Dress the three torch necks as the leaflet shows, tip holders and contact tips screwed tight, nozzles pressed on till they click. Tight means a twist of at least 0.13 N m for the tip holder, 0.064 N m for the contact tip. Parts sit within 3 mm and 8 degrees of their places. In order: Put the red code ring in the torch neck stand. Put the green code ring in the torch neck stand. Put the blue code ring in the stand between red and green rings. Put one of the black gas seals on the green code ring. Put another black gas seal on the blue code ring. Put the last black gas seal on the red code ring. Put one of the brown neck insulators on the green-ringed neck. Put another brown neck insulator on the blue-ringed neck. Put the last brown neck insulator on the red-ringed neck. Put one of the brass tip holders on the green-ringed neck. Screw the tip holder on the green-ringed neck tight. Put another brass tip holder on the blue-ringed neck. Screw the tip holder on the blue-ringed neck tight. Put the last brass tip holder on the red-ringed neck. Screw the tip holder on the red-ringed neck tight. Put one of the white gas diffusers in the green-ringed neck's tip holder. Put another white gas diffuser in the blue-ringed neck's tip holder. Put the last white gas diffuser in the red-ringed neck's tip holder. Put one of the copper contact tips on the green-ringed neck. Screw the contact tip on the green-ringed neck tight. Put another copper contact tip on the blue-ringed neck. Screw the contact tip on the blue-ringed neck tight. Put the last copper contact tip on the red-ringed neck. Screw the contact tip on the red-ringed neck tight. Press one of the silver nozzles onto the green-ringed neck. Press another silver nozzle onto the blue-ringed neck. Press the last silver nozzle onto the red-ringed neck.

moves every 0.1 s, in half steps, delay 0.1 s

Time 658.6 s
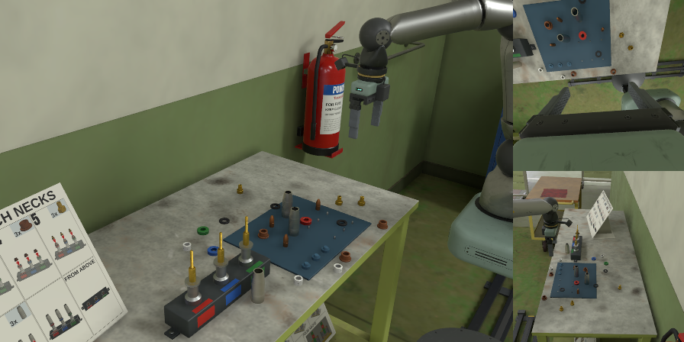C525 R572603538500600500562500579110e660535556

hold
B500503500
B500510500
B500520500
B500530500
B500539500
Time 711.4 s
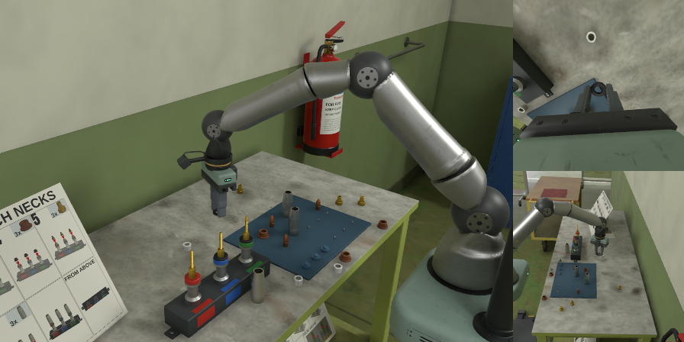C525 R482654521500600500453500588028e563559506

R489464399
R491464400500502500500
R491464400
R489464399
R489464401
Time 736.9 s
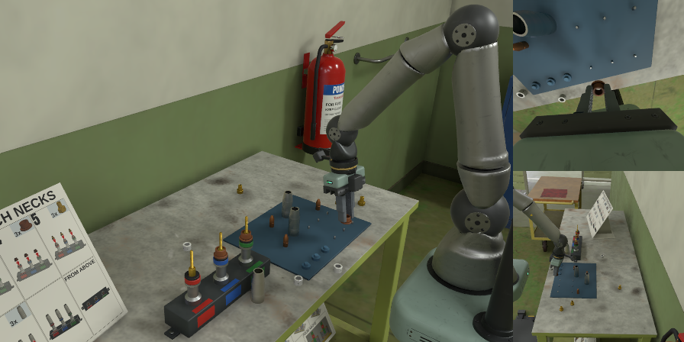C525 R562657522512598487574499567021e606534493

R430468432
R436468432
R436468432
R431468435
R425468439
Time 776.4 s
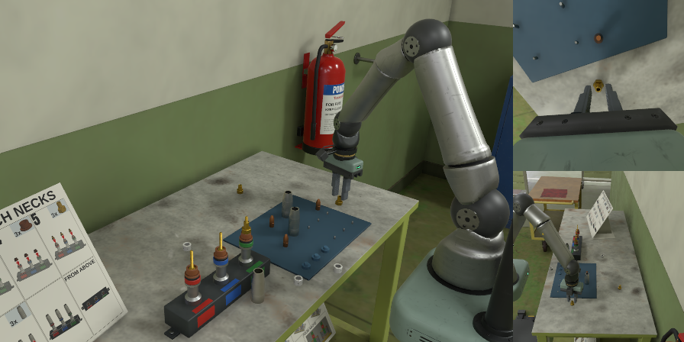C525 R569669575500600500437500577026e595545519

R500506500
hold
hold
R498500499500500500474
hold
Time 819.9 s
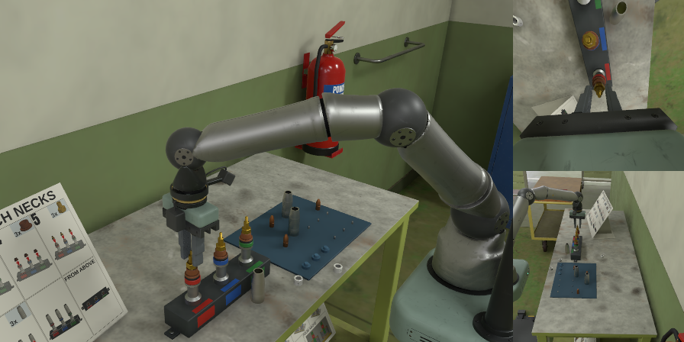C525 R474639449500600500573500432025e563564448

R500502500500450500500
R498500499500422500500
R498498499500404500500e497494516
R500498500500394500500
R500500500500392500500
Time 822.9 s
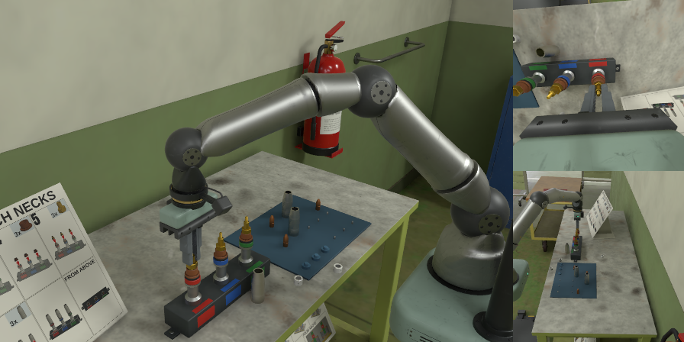C525 R474639449500600500441500419011e557561478

R500500500500548500500
R500500500500574500500
R500500500500594500500
R500500500500604500500
R500500500500604500500
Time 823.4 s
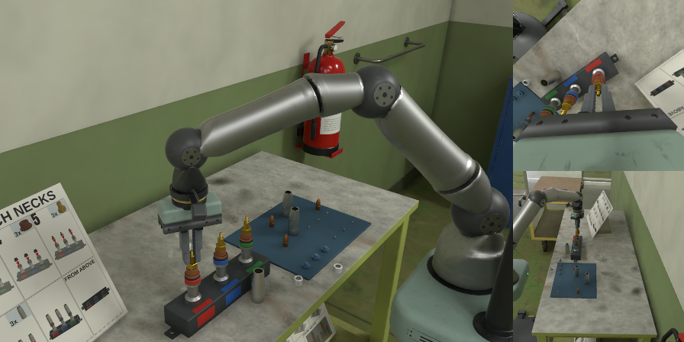C525 R474639449500600500405500470011e558560475

R500500500500604500500
R498500499500606500500
R498500499500606500500
R498500499500606500500e506500470
R497500501500606500500
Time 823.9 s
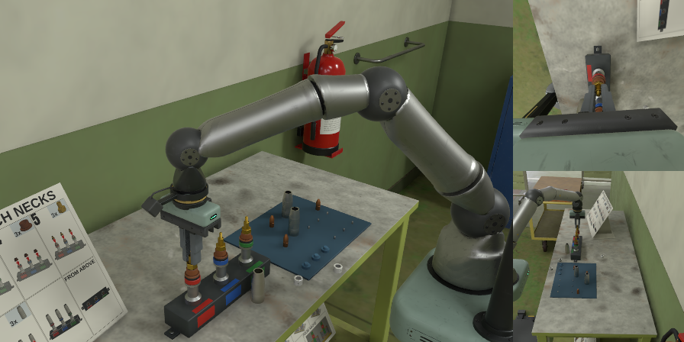C525 R474639449500600500424500566011e560559469

R497500501500606500500
R497500501502606501500
R497500501502606501500
R497500501500604500500
R497500501500604500500
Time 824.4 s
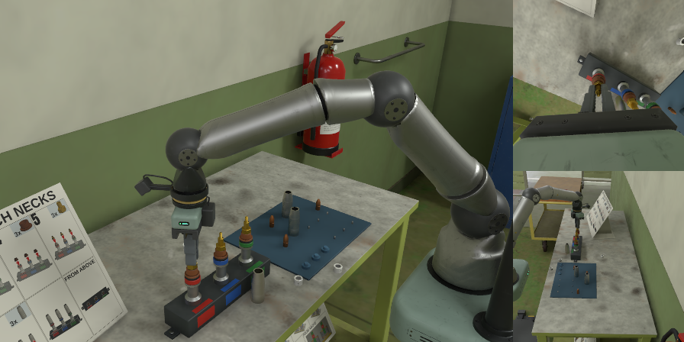C525 R474639449500600500517500599011e561560462

R497500501500606500500
R497500501500606500500
R497502501502606501500
R497502501502606501500e504510470
R499502504500606500500
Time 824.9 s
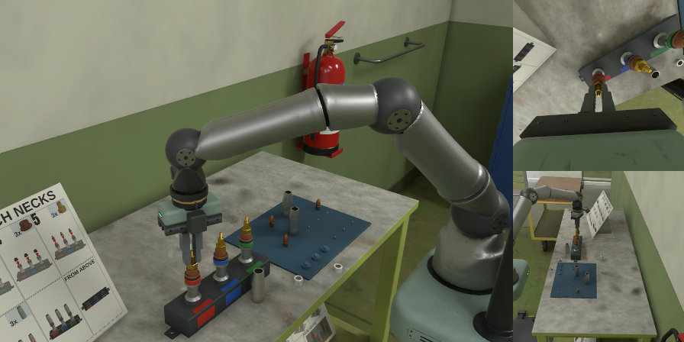C525 R474639449500600500593500538011e562561456

R499502504500606500500
R499502504502606501500
R499502502502606501500
R499502502502598501500
R499502502500586500500
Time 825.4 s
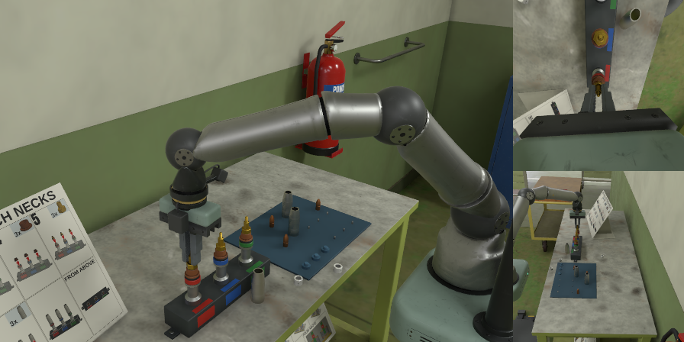C525 R474639449500600500581500441011e563563449

R499500502500560500500
R499500502500526500500
hold
hold
R499500502500500500514
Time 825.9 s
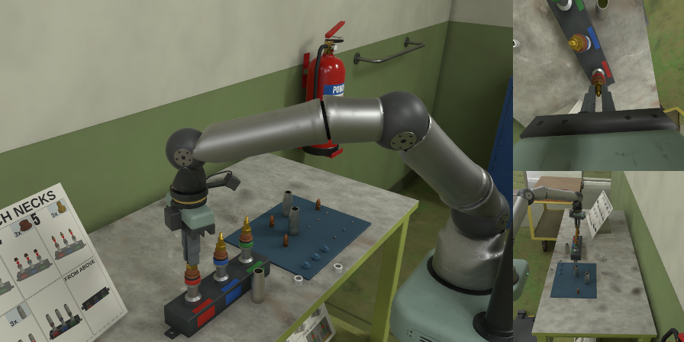C525 R474639449500600500555500416011e563564447

hold
hold
hold
R500502500500494500500
R500502500500468500500
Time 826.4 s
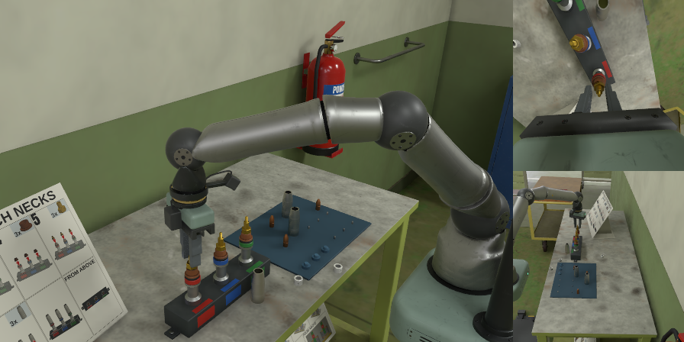C525 R474639449500600500555500416025e563564447

R500500500500438500500e500498506
R500498500500414500500
R501500498500400500500
R500500500500396500500
R500500500502394501500
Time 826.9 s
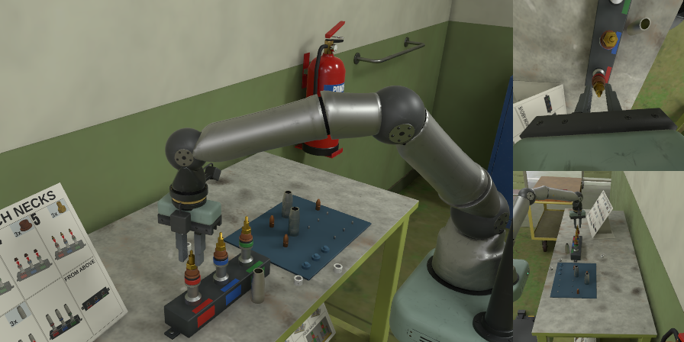C525 R474640449500600500597500474025e563563450

R500500500500394500500
R502500501500396500500
R499500502500396500500
R500498500500396500500
R500500500500394500500
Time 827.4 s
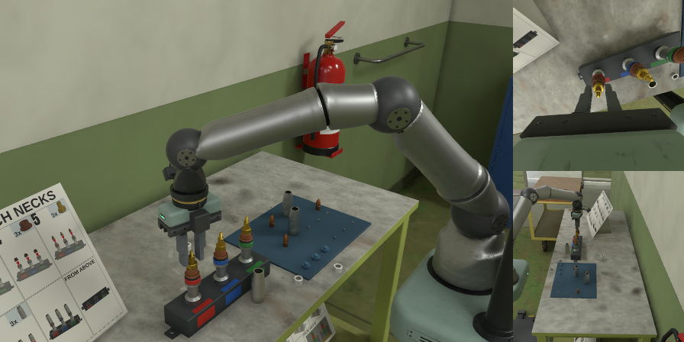C525 R474639449500600500573500569025e562561457

R500500500500394500500
R500500500500396500500e495498515
R500500500500394500500
R501500498500394500500
R500500500500396500500
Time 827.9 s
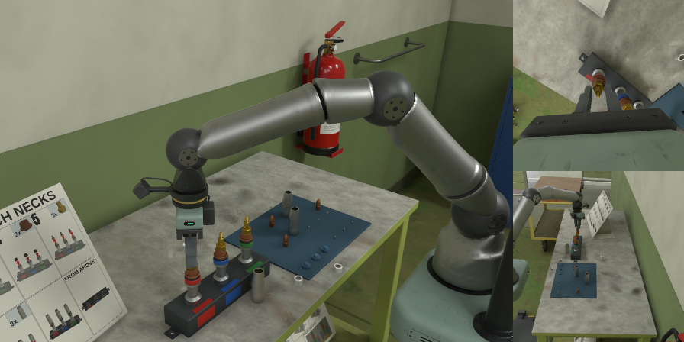C525 R474639449500600500479500598025e561560463

R500500500500396500500
R500500500502394501500
R499500502502394501500
R500500500500396500500
R500500500500396500500
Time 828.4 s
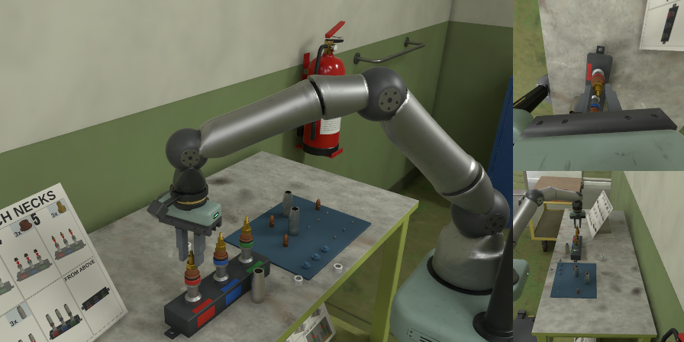C525 R474639449500600500406500534025e560559470

R500500500500394500500
R500500500500394500500
R500500500500398500500e495504515
R500500500500410500500
R500500500500426500500
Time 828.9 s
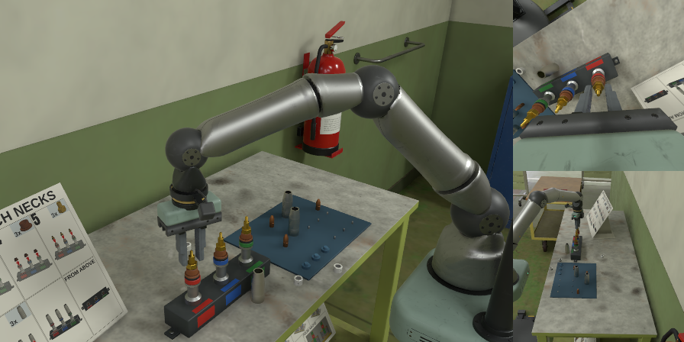C525 R474639449500600500420500440025e558560476

R499502502500452500500
R501502498500478500476
hold
hold
hold
R500500500500506500500
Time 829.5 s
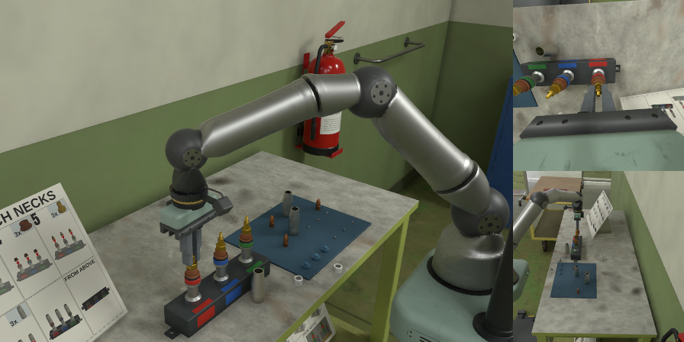C525 R474640449500600500442500418011e557561478

R500500500500532500500
R500500500500562500500
R500500500500586500500
R500500500500600500500
R500500500500604500500
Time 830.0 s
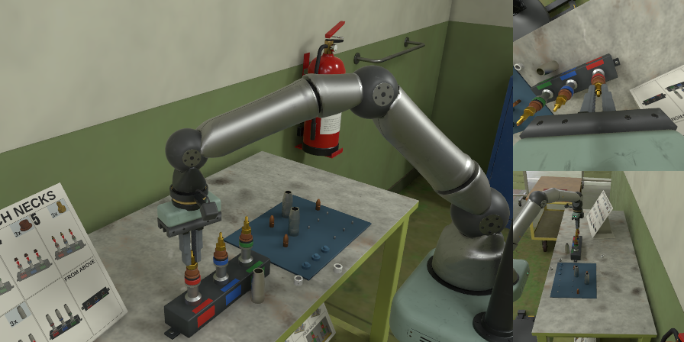C525 R474640449500600500413500450011e558560475

R500500500500606500500
R500500500500606500500
R498500499500606500500
R498500499500606500500
R498500499500606500500e506500470
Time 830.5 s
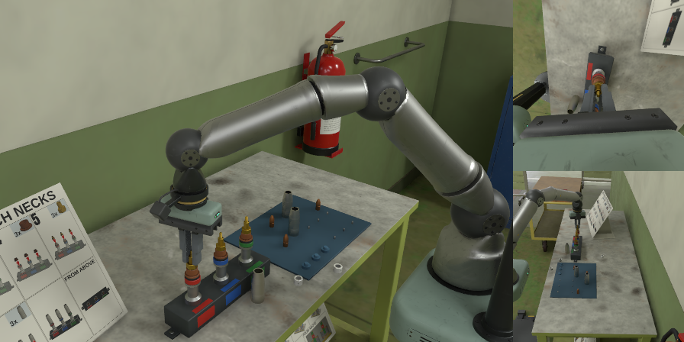C525 R474640449500600500412500548011e560560470

R498500499500606500500
R497500501500606500500
R497500501500606500500
R497500501500606500500
R497500501500606500500
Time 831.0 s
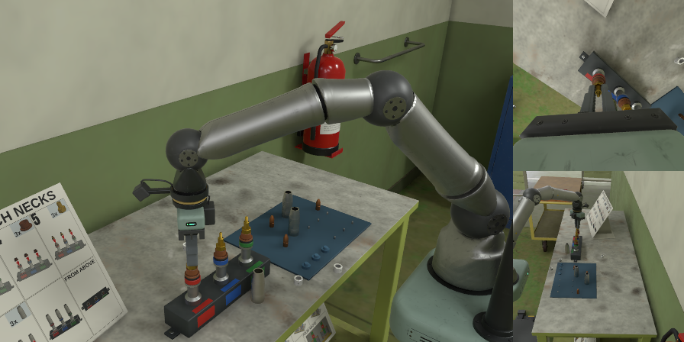C525 R474640449500600500495500600011e561560463

R497500501500608500500
R497500501502608501500
R497500501502606501500
R497500503500606500500
R497500503500606500500e503508472
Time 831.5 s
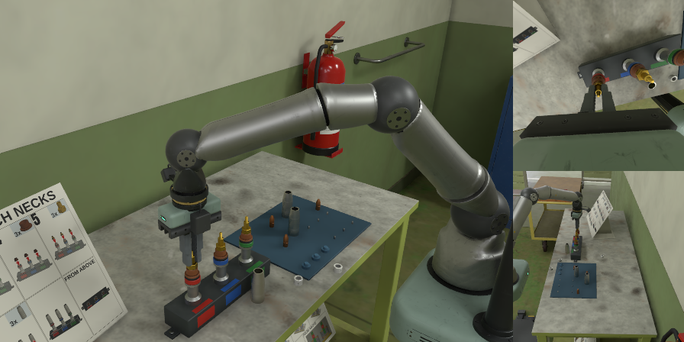C525 R474640449500600500583500556011e562561457

R499500504502606501500
R499500504502606501500
R499500504502606501500
R499500504502604501500
R499500502500592500500
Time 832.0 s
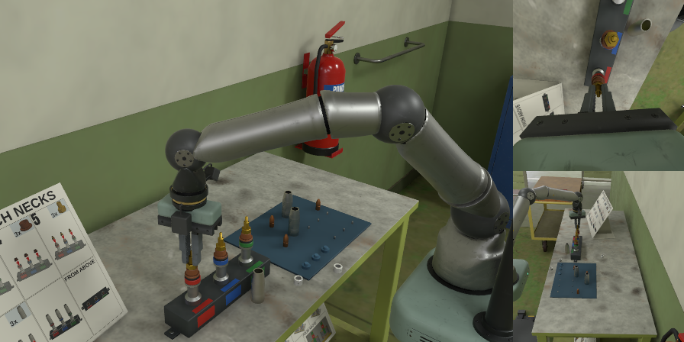C525 R474640449500600500591500458011e563563450

R499500502500574500500
R499500502500544500500
hold
hold
R499500502500500500520
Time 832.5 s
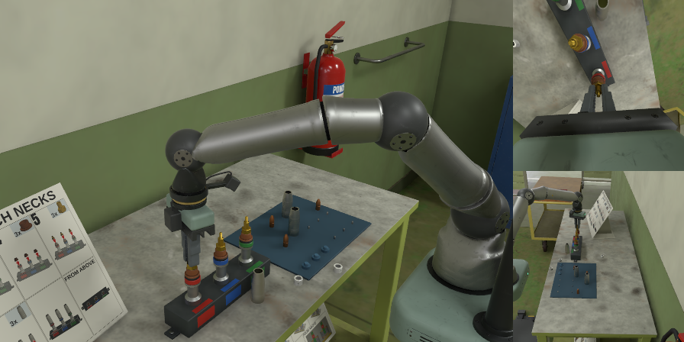C525 R474640449500600500555500416011e563565446

hold
hold
hold
R500500500500494500500
R500500500500468500500
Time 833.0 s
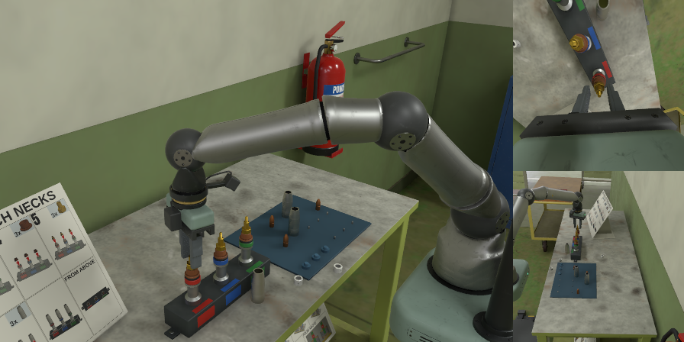C525 R474640449500600500555500416031e563565446

R500502500500438500500
R500502500500416500500e498496512
R502502501500402500500
R501502498500396500500
R500502500500396500500
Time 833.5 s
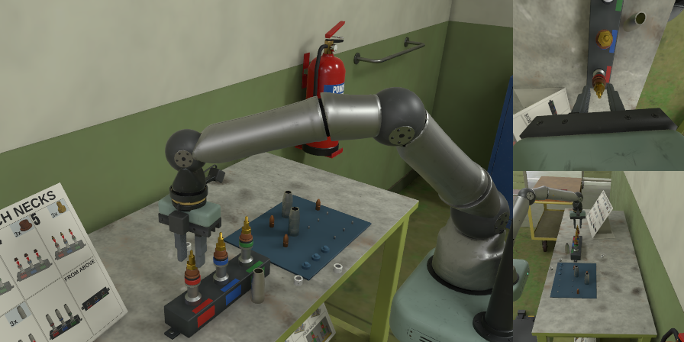C525 R474640449500600500593500464031e563563450

R500502500500396500500
R500502500500396500500
R500502500500396500500
R500502500500396500500
R500502500500396500500
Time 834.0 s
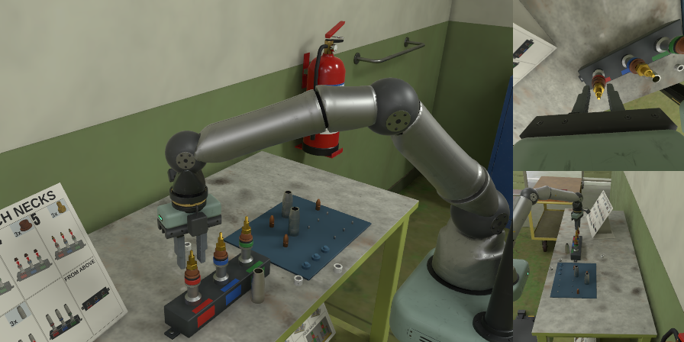C525 R474641449500600500580500560031e562561457

R500502500500396500500
R500502500500396500500
R500502500500396500500e497498516
R500502500500396500500
R501502498500396500500
